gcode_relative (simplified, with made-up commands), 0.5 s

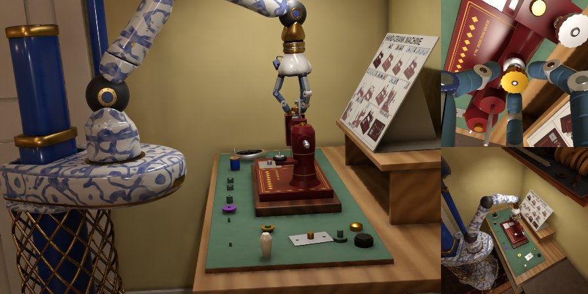R 472 298 239, 1 -1 -100, 93 36 0, 35, tips 0 -25 147, 22 13 146, -22 13 146. Base. Camera 888 -1104 482, -41 88 -23, 91 41 -7

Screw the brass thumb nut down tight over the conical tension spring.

G91 G1 X-0.4 Y0.2 Z0.3 A0.0 B0.3 C58.6 S34.9
